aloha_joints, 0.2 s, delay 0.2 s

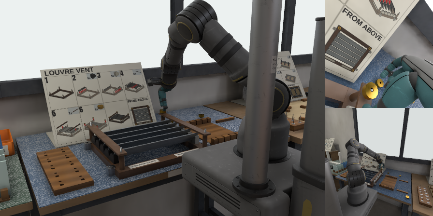R joints -53 40 -59 106 45 21 -6, 557 16 97, -1 0 -100, 93 -36 -1, 35, tips 13 5 97, 13 70 95, 5 36 63. Torso joints 521. Base. Camera -466 625 421, 83 -49 -26, -51 -86 -1
[-0.931, 0.706, -1.030, 1.853, 0.787, 0.374, -0.100, 0.44, 0.013, 0.005, 0.097, 0.013, 0.070, 0.095, 0.005, 0.036, 0.063, 0.521, 0.000, 0.000, 0.000]

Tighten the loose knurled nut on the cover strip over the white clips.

[-0.340, 0.473, -0.422, 1.885, 1.001, 0.290, -0.984, 0.32, 0.013, 0.013, 0.091, 0.013, 0.066, 0.091, 0.005, 0.036, 0.063, 0.521, 0.000, 0.000, 0.001]
